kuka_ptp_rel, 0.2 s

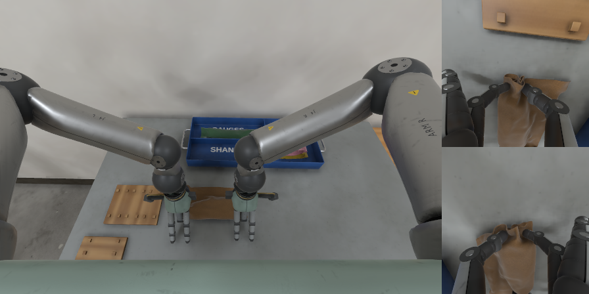R joints 90 17 -120 123 -64 -15 12, 334 -71 17, -1 0 -100, -100 -1 1, 25, tips 0 -22 144, 23 98 133, 0 20 145, -23 96 135. L joints 89 28 -120 128 -65 -18 6, 329 127 18, -2 0 -100, 100 1 -2, 18, tips 0 19 144, 23 -99 133, 0 -16 145, -23 -98 133. Torso joints 811. Base. Head 0 54. Camera 127 0 668, 58 0 -81, 0 -100 0

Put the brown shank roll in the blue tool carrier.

R: GRIP(24.1)
R: SET_thumb({thumb_x 0.0, thumb_y 3.4, thumb_z -1.1})
R: SET_middle({middle_x 0.0, middle_y -4.5, middle_z -0.8})
R: SET_ring({ring_x 0.0, ring_y 1.3, ring_z -0.9})
L: PTP_REL {A1 -0.01, A2 -0.19, A3 0.08, A4 -0.13, A5 -0.03, A6 0.10, A7 0.09}
L: GRIP(21.2)
L: SET_thumb({thumb_x 0.0, thumb_y -1.3, thumb_z -0.3})
